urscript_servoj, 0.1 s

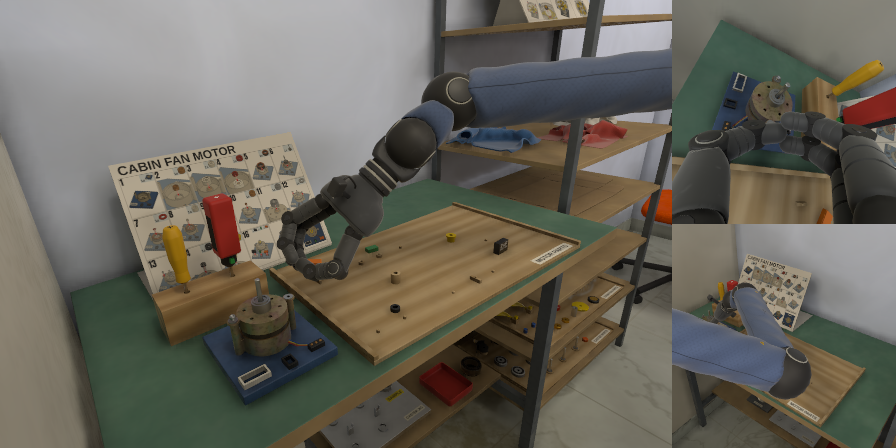R joints 50 45 -71 111 -41 -13 118, 719 13 133, 26 70 -66, 90 6 43, 0, tips 0 -8 158, 15 5 159, -15 6 159. Torso joints 896. Base. Camera 193 266 445, 78 -50 -39, -56 -82 -7
servoj([0.8781, 0.7772, -1.2313, 1.9357, -0.7101, -0.2350, 2.0612])
rq_move(255)
set_thumb([0.000, -0.008, 0.158])
set_index([0.015, 0.005, 0.159])
set_middle([-0.015, 0.006, 0.159])
set_torso([0.896])
set_base([0.000, 0.000, 0.0000])

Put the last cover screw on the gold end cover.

servoj([1.0313, 0.6935, -1.2831, 1.8850, -1.0070, -0.2447, 2.1967])
set_thumb([0.000, -0.008, 0.157])
set_index([0.015, 0.003, 0.158])
set_middle([-0.015, 0.003, 0.158])
set_base([0.000, 0.000, -0.0002])
